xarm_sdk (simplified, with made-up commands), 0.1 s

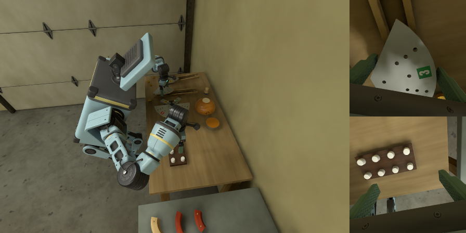R 420 -362 1025, 1 0 -100, 0 -100 0, 110. L 406 273 850, 1 0 -100, -45 -89 0, 107. Base. Camera 331 -851 1769, 9 66 -74, 99 -14 0
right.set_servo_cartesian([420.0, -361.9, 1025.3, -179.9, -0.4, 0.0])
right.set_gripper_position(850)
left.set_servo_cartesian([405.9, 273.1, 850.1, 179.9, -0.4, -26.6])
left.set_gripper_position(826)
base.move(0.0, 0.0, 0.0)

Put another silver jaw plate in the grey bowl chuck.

right.set_servo_cartesian([419.9, -362.1, 1025.2, -179.9, -0.4, 0.0])
left.set_servo_cartesian([408.9, 266.9, 875.6, 180.0, -0.5, -15.2])
left.set_gripper_position(766)
base.move(0.0, 0.1, 0.0)
